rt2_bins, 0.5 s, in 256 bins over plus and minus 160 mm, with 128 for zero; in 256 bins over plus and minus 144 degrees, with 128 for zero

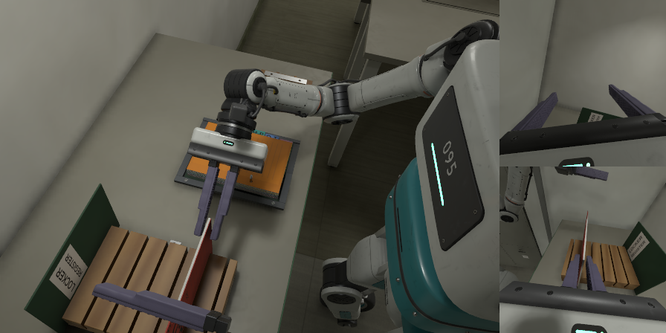R 453 37 133, 10 85 -52, 99 -12 0, 16. L 523 277 297, 99 -16 -4, -12 -89 44, 128. Base. Camera 379 325 735, 3 -59 -81, -99 -14 6

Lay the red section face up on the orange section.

0 129 130 127 128 128 128 254 128 128 128 128 128 128 0 128 128 128
